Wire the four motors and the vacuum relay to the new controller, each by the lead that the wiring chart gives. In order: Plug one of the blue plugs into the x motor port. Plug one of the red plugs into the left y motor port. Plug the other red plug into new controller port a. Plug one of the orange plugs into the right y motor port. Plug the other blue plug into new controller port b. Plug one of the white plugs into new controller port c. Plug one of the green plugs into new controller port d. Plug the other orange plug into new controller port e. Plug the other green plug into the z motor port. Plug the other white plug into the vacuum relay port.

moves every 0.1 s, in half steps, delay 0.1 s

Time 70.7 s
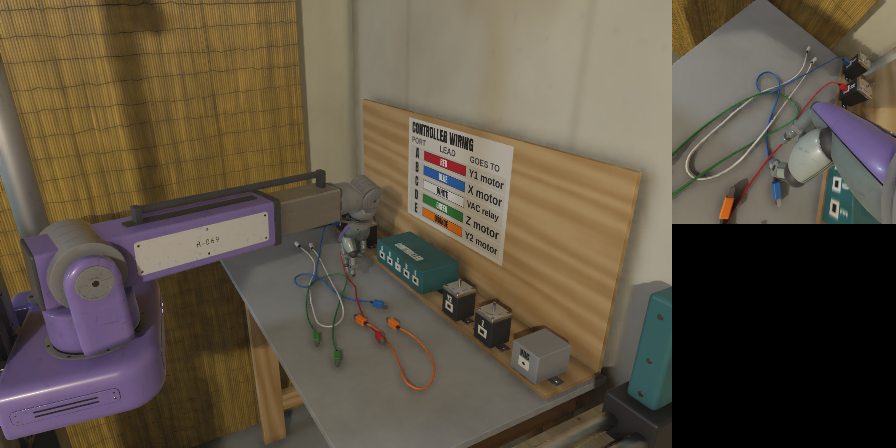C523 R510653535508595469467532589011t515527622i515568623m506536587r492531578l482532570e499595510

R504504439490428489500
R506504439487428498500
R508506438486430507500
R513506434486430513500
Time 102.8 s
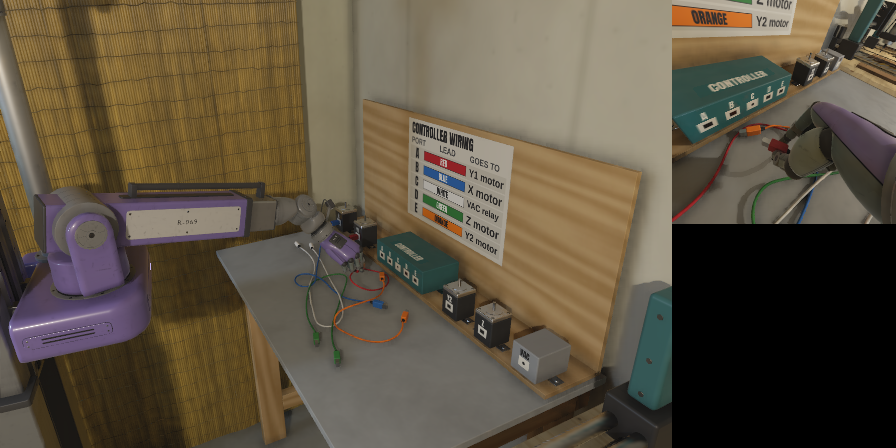C523 R514662557522590537575508435000t517539622i516563622m507533571r492529564l483531556e459611540

R503462509550516534500t501511496i502488497
R505468515553516537500t501513495i502485497
R507478521554514539500t501515494i502483496m500500499
R509490526554512539500t502516493i503482495
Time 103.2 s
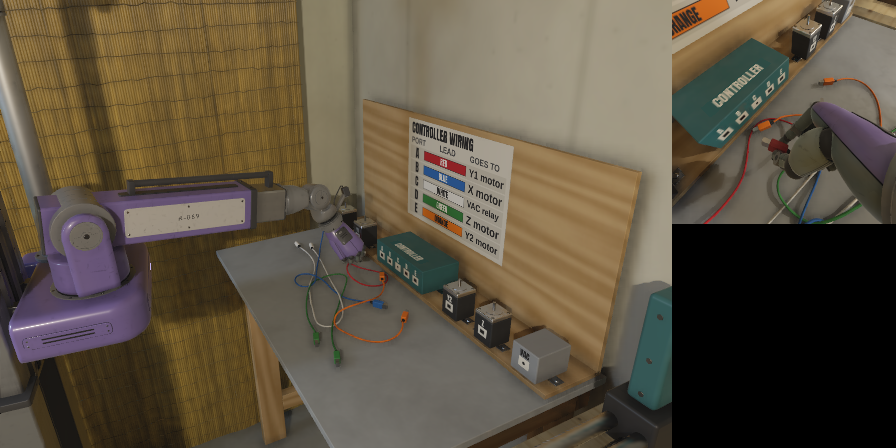C523 R514655562508576565560548436000t517539622i516563622m507533571r492529564l483531556e468602534

R509502526554512541500t502519491i503481494
R507516525554512541500
R504526524554510541500
R509530520554510541500
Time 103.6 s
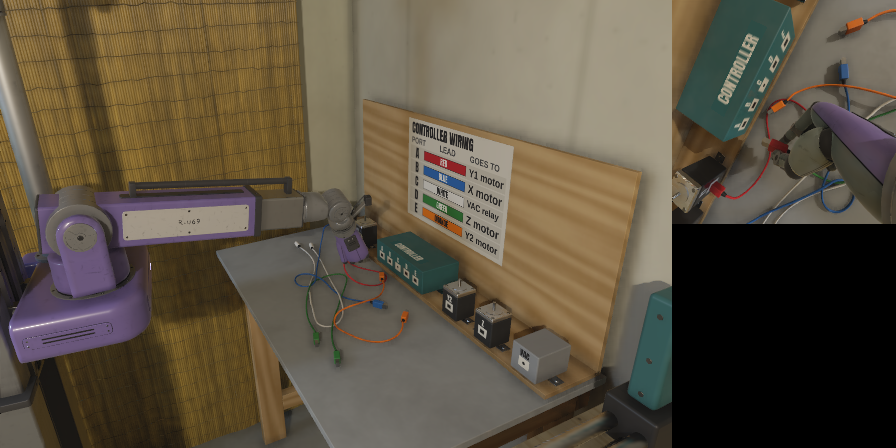C523 R515656570496542591532586461000t517539621i516562622m507533570r492529564l483531556e482607524

R516532516552510539500
R523534511548510536500
R525532512542510530500
R523526511525506517500
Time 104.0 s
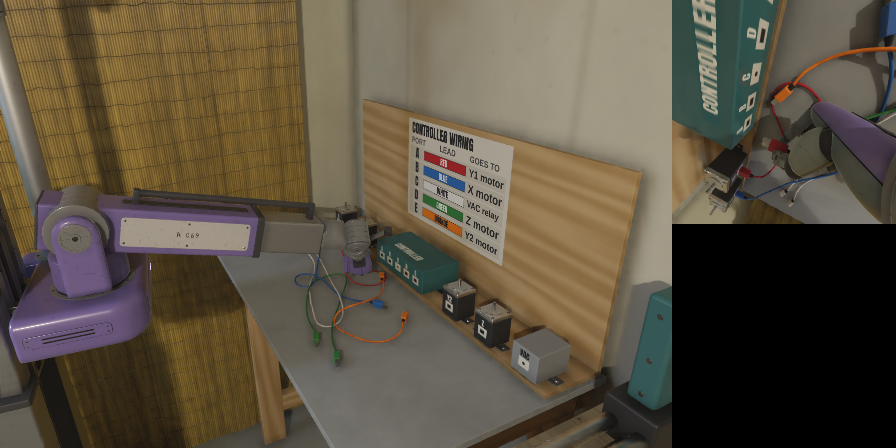C523 R519662574497508600506600492000t517539621i516562622m507533570r492529564l483531556e493622518

R517520507
R507512502t502516493i503484495
R502502499t501510496i501490498r500500498
Rt501508497i501492498
